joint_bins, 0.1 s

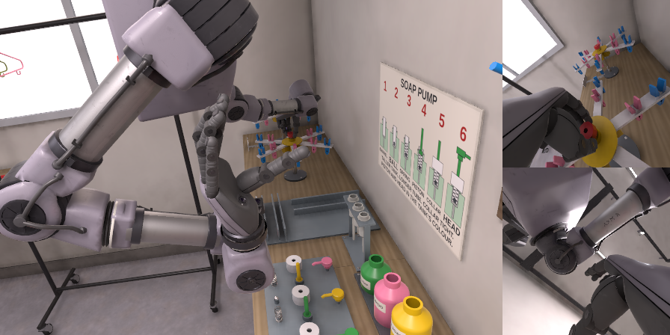R joints -60 -4 128 7 109 -10, 70 -301 592, 60 -28 75, -75 12 65, 96, tips 15 -12 123, 26 105 124, 5 106 125, -16 106 122, -40 102 103. L joints 14 28 62 -10 -84 99, 413 620 200, 0 1 -100, 28 -96 -1, 23, tips 14 -27 124, 22 -65 126, 5 -66 125, -12 -43 55, -28 -40 51. Torso joints 705. Base. Camera -25 -702 747, 17 88 -44, 96 -25 -14

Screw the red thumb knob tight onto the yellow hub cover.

128 128 128 128 128 128 255 128 128 128 128 128 128 128 128 128 128 128 128 128 128 128 120 131 138 130 137 115 23 128 128 128 128 128 128 128 128 128 128 128 128 128 128 128 128 128 128 128
